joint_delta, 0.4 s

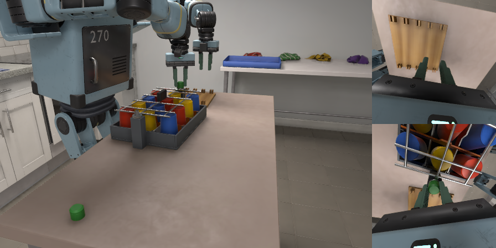R joints 103 -12 -108 88 -84 71 -27, 314 137 125, 0 0 -100, -82 -58 0, 27. L joints 119 74 -122 125 -92 77 -35, 335 354 157, 0 -1 -100, 100 10 0, 30. Torso joints 516. Base. Camera 817 -834 386, -41 83 -37, 90 44 -1

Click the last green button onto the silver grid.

R532532528537522522501514 L498498499499500499501500
